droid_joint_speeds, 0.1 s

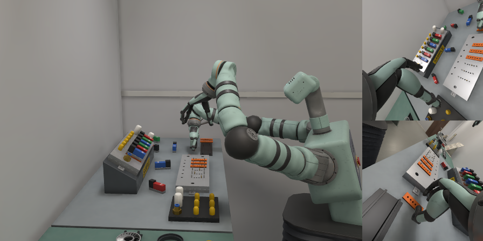R joints 99 34 -39 36 140 -123 -34, 669 -127 31, 0 0 -100, -21 98 0, 19, tips 13 17 91, 14 60 91, 5 37 62. L joints 118 83 -48 106 138 -129 98, 504 248 267, 0 0 -100, -100 0 0, 81, tips 13 10 103, 18 -89 104, 3 -90 105. Torso joints 121. Base. Camera 52 1368 549, 41 -89 -22, -91 -42 0

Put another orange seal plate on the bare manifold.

[-0.11, -0.02, 0.01, 0.09, -0.13, 0.16, -0.05, 0.78, 0.000, 0.000, 0.000, 0.000, 0.000, 0.000, 0.000, 0.000, 0.000, 0.00, 0.00, 0.00, 0.00, 0.00, 0.00, 0.00, 0.00, 0.000, 0.000, 0.000, 0.000, 0.000, 0.000, 0.000, 0.000, 0.000, 0.000, 0.000, 0.000, 0.00]
